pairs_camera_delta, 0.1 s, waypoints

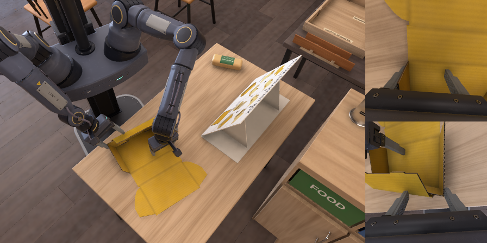R -274 69 1153, 45 40 80, -73 68 6, 76. L -82 108 1196, -8 42 91, -84 45 -29, 81. Base. Camera 1086, 0 -53 -85

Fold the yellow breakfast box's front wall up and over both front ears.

R: position x=+22 y=-3 z=+4 rotation rx=+1.9 ry=-2.7 rz=+2.0 grip=+1 | L: position x=-1 y=+3 z=+13 rotation rx=+1.6 ry=+1.1 rz=-0.2 grip=+1 | base forward=+0 left=+0 turn_left=+0.0
